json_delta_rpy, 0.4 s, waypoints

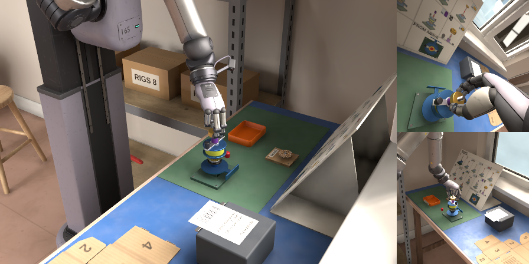R 449 -81 130, 1 0 -100, 77 -64 1, 22, tips 13 20 105, 19 55 105, 5 55 105, -8 36 47. Base. Camera 931 -831 652, -50 70 -51, 82 57 -1

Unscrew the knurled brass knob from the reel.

{"arm": {"position": {"x": -1.9, "y": -0.2, "z": 0.6}, "rotation": {"roll": 0.1, "pitch": 0.4, "yaw": 55.7}, "grip": 0.09, "thumb": {"thumb_x": 1.0, "thumb_y": 24.0, "thumb_z": -8.0}, "index": {"index_x": -1.0, "index_y": -9.0, "index_z": -3.0}, "middle": {"middle_x": 0.0, "middle_y": -9.0, "middle_z": -4.0}, "ring": {"ring_x": 0.0, "ring_y": 0.1, "ring_z": -0.1}}, "base": {"forward": 0.1, "left": -0.1, "turn_left": 0.0}}
